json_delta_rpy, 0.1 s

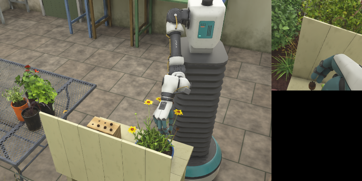R 662 -221 350, 24 23 -94, 83 -56 8, 23, tips 15 27 124, 24 66 125, 6 66 125, -10 40 66, -22 39 60. Base. Camera 1596 -292 1269, -80 -7 -59, -7 100 -2

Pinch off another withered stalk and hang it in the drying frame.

{"arm": {"position": {"x": 0.7, "y": 0.6, "z": -2.3}}}
